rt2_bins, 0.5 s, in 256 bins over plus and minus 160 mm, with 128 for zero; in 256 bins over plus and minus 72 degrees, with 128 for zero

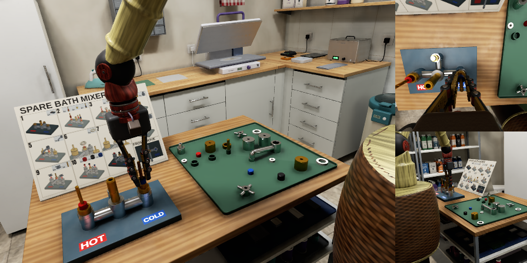R 538 387 116, -1 -2 -100, -8 -100 2, 18. Base. Camera -20 533 486, 78 -46 -42, -54 -84 -7

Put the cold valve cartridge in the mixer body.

0 128 128 118 128 128 128 241 128 128 128
